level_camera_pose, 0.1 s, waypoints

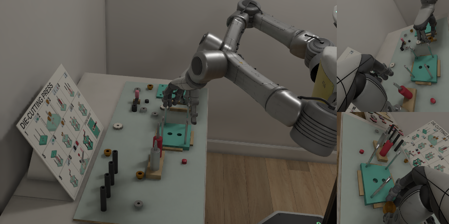R 129 846 1509, 0 100 0, -71 0 -70, 20, tips 16 33 134, 26 69 136, 7 69 135, -11 46 60. L 86 703 1186, 0 100 0, 57 0 -82, 104, tips 9 10 133, 25 -112 135, 6 -113 135, -11 -113 131. Base. Camera 958, 3 51 86, 100 -5 0
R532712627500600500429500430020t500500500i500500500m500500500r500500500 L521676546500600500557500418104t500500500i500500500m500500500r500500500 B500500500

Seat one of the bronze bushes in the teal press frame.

R528701621500600500429500430005t500510498i498495498m500496499r500499500 L521676547 B499499500
